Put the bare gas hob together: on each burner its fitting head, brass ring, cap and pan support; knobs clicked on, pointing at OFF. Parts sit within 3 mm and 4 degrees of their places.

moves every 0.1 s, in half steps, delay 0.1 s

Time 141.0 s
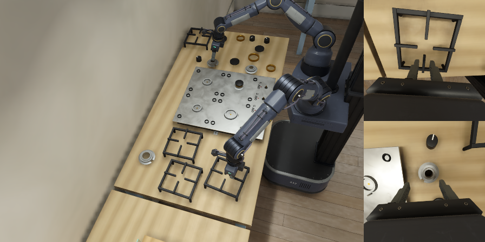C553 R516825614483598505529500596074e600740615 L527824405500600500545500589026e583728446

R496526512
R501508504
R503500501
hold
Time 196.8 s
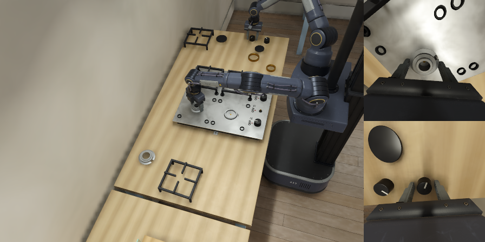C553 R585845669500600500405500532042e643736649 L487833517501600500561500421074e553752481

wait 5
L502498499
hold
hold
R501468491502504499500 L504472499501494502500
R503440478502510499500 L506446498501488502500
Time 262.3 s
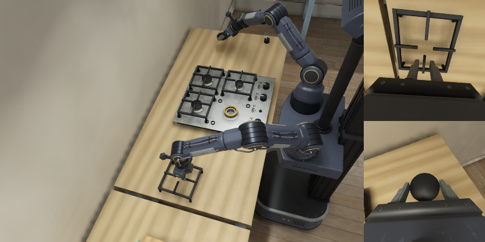C553 R532816648445573540559500581075e593730568 L471824406500600500537500593026e542733398

R499480387500482500500
R501484388500482500500
R500486386498482501500
R500488386498482501500
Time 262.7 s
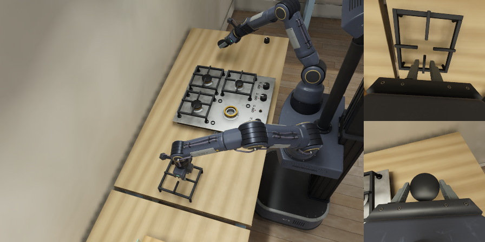C553 R532813627440573534549499587075e603718560 L471825406500600500537500593026e542733398

R501492388500482500500e540472481
R500494386500482500500
R500496392500482500500
R501498401500484500500
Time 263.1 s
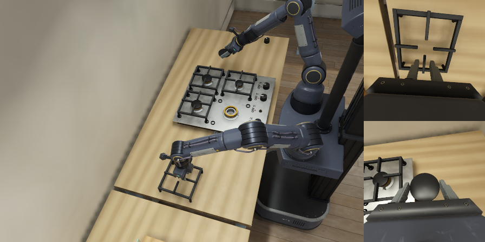C553 R531811599436573524535500594075e613711556 L471825405500600500537500593026e542733398

R502502422498488501500e541506529
R503500444498490501500e541514541
R503498463500494500500e528512533
R501496464501494502500e514508518
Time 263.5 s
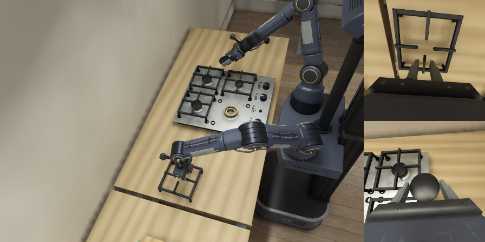C553 R531811584435573519527500596075e623711561 L471824406500600500537500593026e542733398

R500498462501494502500e507506508
R502498461500494500500e506504504
R502500442500490500500e504504505
R501500413500486500500
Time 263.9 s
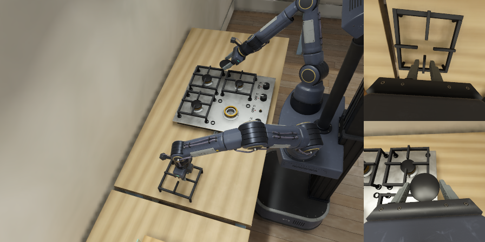C553 R531811575434573516523499597075e626712564 L471825405500600500537500593026e542733398

R502502392498484501500
R502502384498482501500
R502504386500480500500
R504504389501482502500e469510508
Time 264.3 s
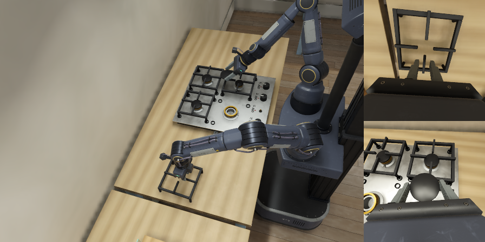C553 R531812552432573507510500599075e624713564 L471825405500600500537500593026e542733398

R504506389500482500500e461516511
R502506390500482500500e451516504
R503510387498482501500e442518498
R503512387498482501500e433522495
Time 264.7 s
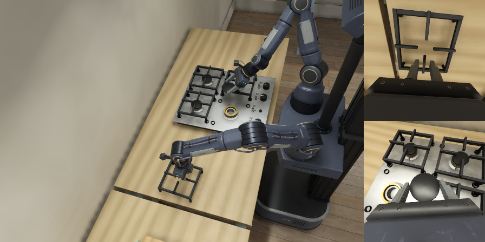C553 R531813531432573500499499600075e616715565 L471825406500600500537500593026e542733398

R502516398500482500500e428528492
R503520406500484500500
R505528425498486501500
R504532448498488501500
